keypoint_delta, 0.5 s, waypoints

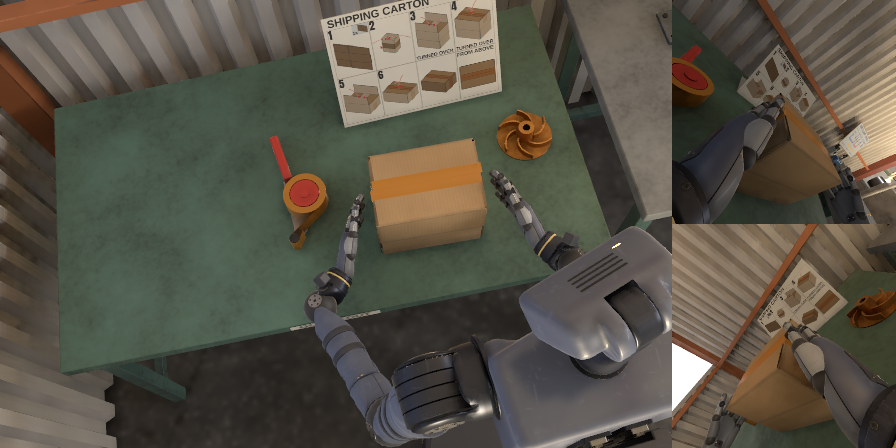R 142 1502 620, -100 0 10, 10 2 99, 29, tips 56 104 74, 26 143 97, 4 153 102, -18 145 98, -40 123 85. L -75 1508 591, 94 1 35, 35 -5 -94, 29, tips 56 -104 74, 26 -143 97, 5 -153 102, -17 -145 98, -40 -123 85. Base. Camera 1674, -11 92 37, 99 12 0

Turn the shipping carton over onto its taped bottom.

R467504497500504505500508496t500501499i500500500m500500500r500500499l500500500 L524500505502501495500504504t500501501r500501501l500500500
